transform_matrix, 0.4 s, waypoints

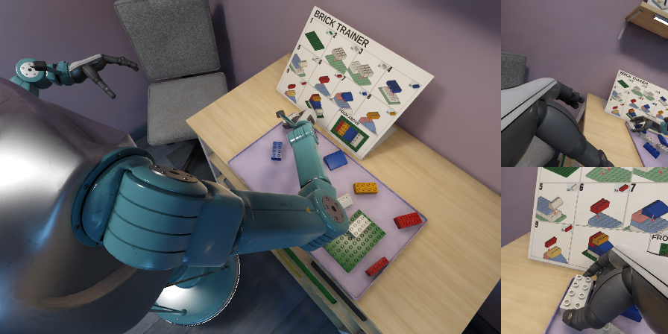R 587 -251 25, 31 57 -76, 88 -47 0, 37, tips 15 12 124, 15 85 125, 6 44 72. L 386 232 220, 5 -91 -41, -100 -2 -7, 96, tips 15 12 123, 21 -106 124, 4 -106 125. Base. Camera 22 -382 748, 41 24 -88, 41 -91 -5
right matrix: 0.356 0.881 0.311 0.587 0.668 -0.473 0.575 -0.251 0.653 0.003 -0.757 0.025; gripper: 0.037; thumb: 0.015 0.012 0.124; index: 0.015 0.085 0.125; middle: 0.006 0.044 0.072
left matrix: -0.060 -0.997 0.049 0.386 -0.409 -0.021 -0.912 0.232 0.910 -0.075 -0.407 0.220; gripper: 0.096; thumb: 0.015 0.012 0.123; index: 0.021 -0.106 0.124; middle: 0.004 -0.106 0.125
base: 0.000 0.000 0.000

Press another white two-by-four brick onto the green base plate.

right matrix: 0.356 0.881 0.310 0.584 0.668 -0.472 0.575 -0.253 0.653 0.002 -0.757 0.045; gripper: 0.022; thumb: 0.017 0.045 0.117; index: 0.019 0.049 0.117; middle: 0.006 0.044 0.068
left matrix: -0.061 -0.997 0.050 0.386 -0.410 -0.021 -0.912 0.232 0.910 -0.076 -0.407 0.220
